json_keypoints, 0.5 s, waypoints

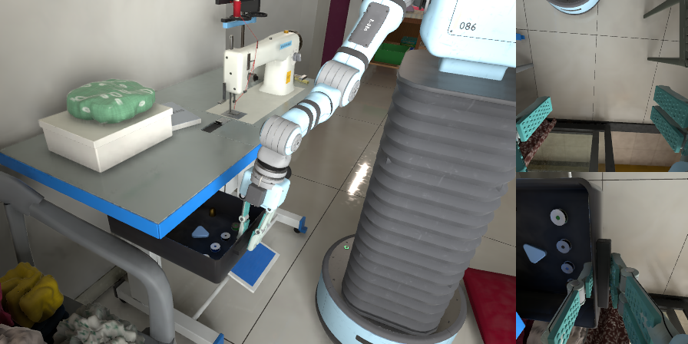R 520 -352 51, 16 -15 -98, 7 99 -14, 20. L 553 210 283, 0 0 -100, 0 100 0, 120. Camera 1038 -133 552, -79 -32 -52, -41 91 6
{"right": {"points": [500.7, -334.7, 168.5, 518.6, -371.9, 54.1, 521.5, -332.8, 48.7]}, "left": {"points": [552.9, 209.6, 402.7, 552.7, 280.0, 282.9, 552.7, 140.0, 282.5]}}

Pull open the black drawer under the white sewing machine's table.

{"right": {"points": [506.6, -244.9, 168.2, 525.0, -276.7, 53.1, 527.2, -248.6, 49.2]}, "left": {"points": [551.9, 212.3, 402.7, 551.8, 282.4, 282.7, 551.9, 142.4, 282.7]}}
